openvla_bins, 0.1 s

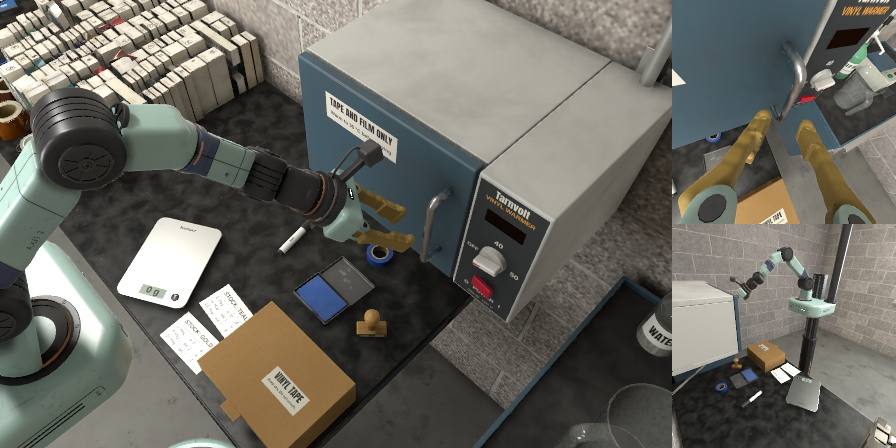R 85 5 769, 78 28 56, 15 79 -60, 34. Camera 1795, -3 -60 -80

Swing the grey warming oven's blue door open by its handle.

129 128 128 128 128 128 86
